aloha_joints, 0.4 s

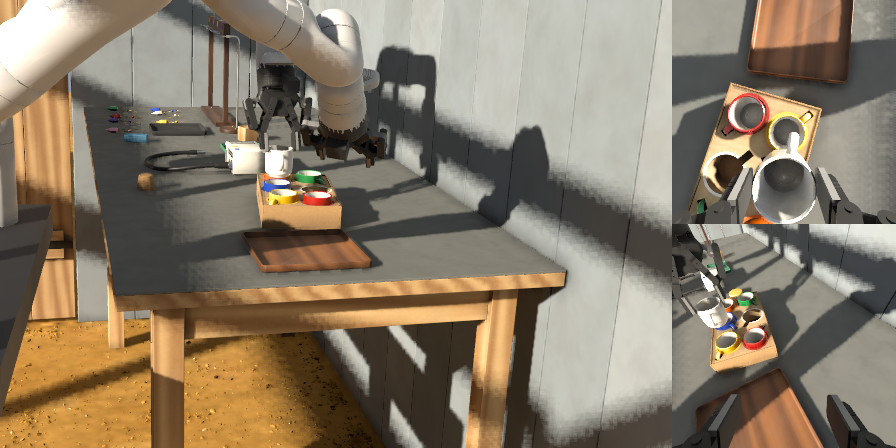R joints -26 52 -50 76 -13 43 71, 690 -119 184, 24 73 -64, 92 -38 -8, 72. L joints -6 42 -32 72 8 64 58, 619 150 152, 5 -26 -96, -98 -20 0, 54. Camera 348 -1595 502, 21 94 -28, 98 -20 5
[-0.103, 0.725, -0.551, 1.251, 0.137, 1.113, 1.014, 0.63, -0.451, 0.909, -0.865, 1.333, -0.234, 0.751, 1.240, 0.85]

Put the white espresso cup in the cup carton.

[-0.099, 0.892, -0.601, 0.937, 0.204, 1.359, 1.346, 0.47, -0.452, 0.910, -0.866, 1.331, -0.234, 0.753, 1.240, 0.85]
